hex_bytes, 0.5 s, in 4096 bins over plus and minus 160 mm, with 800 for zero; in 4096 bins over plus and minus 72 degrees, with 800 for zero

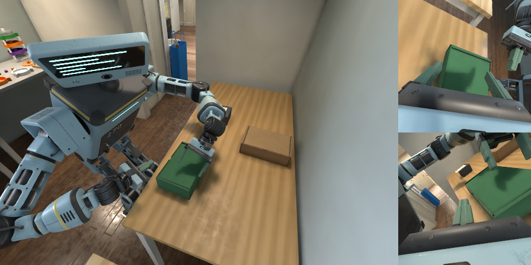R -212 649 515, 56 21 80, 74 31 -60, 0. L -36 653 496, -51 72 -47, -85 -33 41, 100. Base. Camera 780, 0 67 74, 100 -1 0

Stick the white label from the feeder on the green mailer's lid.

9689797F47BB5C26EEB4859092C5308188F3687736800800800
